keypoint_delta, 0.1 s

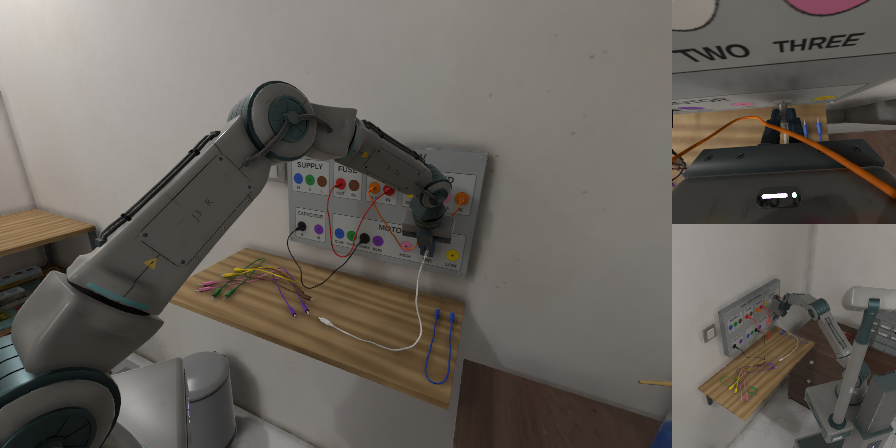R 241 327 727, 22 86 47, 90 0 -43, 10. Base. Camera 487, 1 34 94, 100 -2 0

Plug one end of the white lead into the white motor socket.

R504501512511498497492498506 B500500500
